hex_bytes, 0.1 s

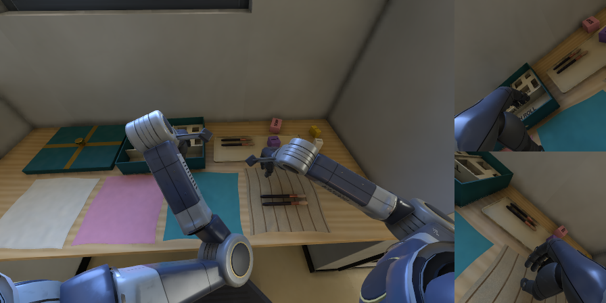R 140 510 368, 0 100 -1, -8 1 100, 20, tips 15 29 125, 21 64 125, 4 64 125, -13 64 121, -27 67 109. L -139 427 363, 0 100 0, 5 0 -100, 96, tips 15 12 123, 21 -106 124, 4 -106 125, -13 -107 122, -28 -104 102. Base. Camera 1416, 0 74 67, 100 0 0

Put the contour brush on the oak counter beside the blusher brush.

8628E98058027FD80BCB0800800800800800800800800800800800800800800800800800800800800800000800800800800800800800800800800800800800800800800800800
